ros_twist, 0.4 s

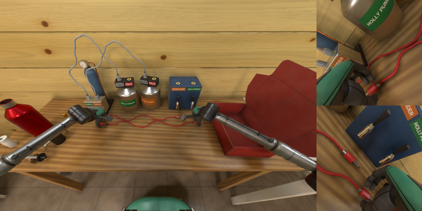R 517 -233 24, 0 -25 -97, 100 2 0, 30, tips 15 24 124, 24 68 125, 6 69 125, -10 40 66, -21 39 59. L 509 337 21, 0 23 -97, -100 -2 -1, 31, tips 15 -24 125, 24 -70 125, 6 -70 125, -10 -40 66, -21 -39 60. Base. Head 0 38. Camera 130 0 525, 72 0 -69, 0 -100 0

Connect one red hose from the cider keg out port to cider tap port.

right_twist: {linear: {x: 0.002, y: 0.000, z: -0.018}, angular: {x: 0.00, y: 0.00, z: 0.00}}
right_gripper: {position: 0.027}
right_thumb: {thumb_x: 0.001, thumb_y: 0.005, thumb_z: 0.000}
right_index: {index_x: -0.001, index_y: 0.002, index_z: 0.000}
right_middle: {middle_x: 0.001, middle_y: 0.000, middle_z: -0.001}
right_ring: {ring_x: 0.000, ring_y: 0.000, ring_z: 0.002}
right_little: {little_x: -0.001, little_y: 0.000, little_z: 0.001}
left_twist: {linear: {x: 0.001, y: 0.000, z: -0.014}, angular: {x: 0.00, y: 0.00, z: 0.00}}
left_gripper: {position: 0.027}
left_thumb: {thumb_x: 0.000, thumb_y: 0.008, thumb_z: 0.001}
left_index: {index_x: 0.001, index_y: 0.001, index_z: 0.000}
left_middle: {middle_x: 0.002, middle_y: -0.003, middle_z: 0.001}
left_ring: {ring_x: 0.000, ring_y: 0.000, ring_z: 0.002}
left_little: {little_x: 0.003, little_y: 0.000, little_z: 0.001}
cmd_vel: {linear: {x: 0.000, y: 0.000}, angular: {z: 0.000}}
head: {pan: 0.00, tilt: 0.00}
